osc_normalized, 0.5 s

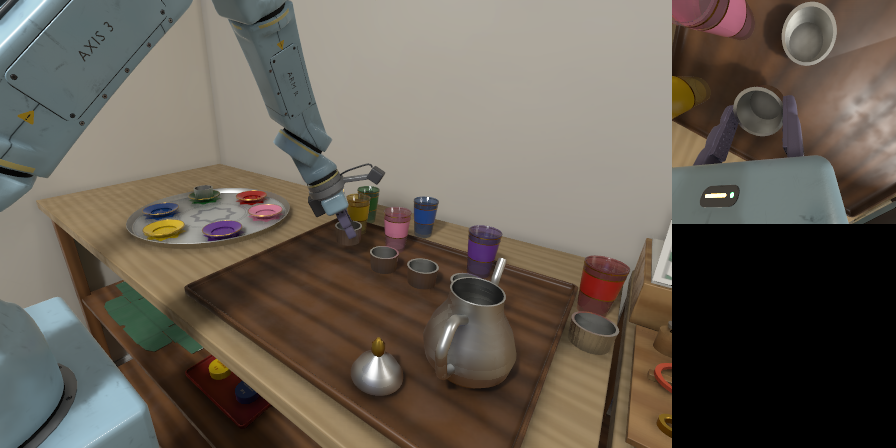R 597 -55 70, 31 -31 -90, -71 -70 0, 52. Base. Camera 104 -438 346, 70 60 -39, 65 -76 0

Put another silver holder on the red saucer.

[0.153, 0.634, 0.120, 0.000, 0.005, 0.228, -0.17, 0.000, 0.000, 0.000]
